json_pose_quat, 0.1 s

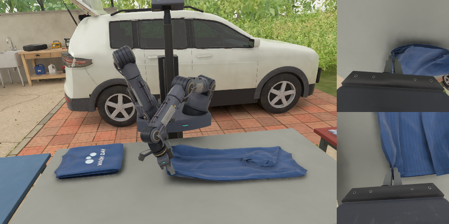R 332 -51 70, 10 38 -92, 99 -7 8, 4. L 540 -63 69, -8 38 -92, -100 0 9, 4. Base. Camera 1470 -131 747, -92 7 -38, 9 99 -5
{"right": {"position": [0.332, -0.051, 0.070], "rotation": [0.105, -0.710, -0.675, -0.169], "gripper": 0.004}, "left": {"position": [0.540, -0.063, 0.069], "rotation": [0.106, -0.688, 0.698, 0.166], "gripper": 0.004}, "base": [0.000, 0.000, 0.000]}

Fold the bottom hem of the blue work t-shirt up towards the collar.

{"right": {"position": [0.331, -0.067, 0.082], "rotation": [0.083, -0.713, -0.680, -0.149], "gripper": 0.000}, "left": {"position": [0.540, -0.079, 0.082], "rotation": [0.085, -0.691, 0.703, 0.145], "gripper": 0.000}}
